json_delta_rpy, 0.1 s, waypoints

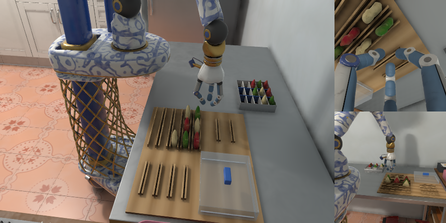R 409 -247 103, 2 1 -100, 94 34 3, 21, tips 0 -19 147, 16 9 147, -16 10 147. Base. Camera 354 -1044 629, -10 80 -60, 99 13 2

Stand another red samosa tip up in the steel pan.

{"arm": {"position": {"x": -38.7, "y": -37.1, "z": 0.0}, "rotation": {"roll": -0.6, "pitch": 0.9, "yaw": 0.3}, "thumb": {"thumb_x": 0.0, "thumb_y": 1.4, "thumb_z": 0.0}, "index": {"index_x": -0.8, "index_y": -0.8, "index_z": -0.1}, "middle": {"middle_x": 0.9, "middle_y": -0.5, "middle_z": -0.1}}, "base": {"forward": 0.1, "left": 0.3, "turn_left": 0.0}}
